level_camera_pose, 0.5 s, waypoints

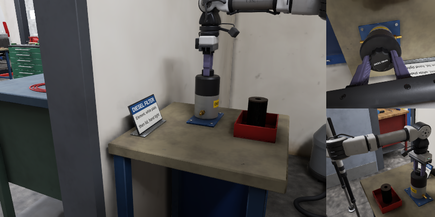R 155 146 908, 0 100 0, -34 0 -94, 40. Base. Camera 324, 0 30 96, 100 1 0
R539537477500600500466500406040 B500500500

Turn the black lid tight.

R539537477500600500464500407075
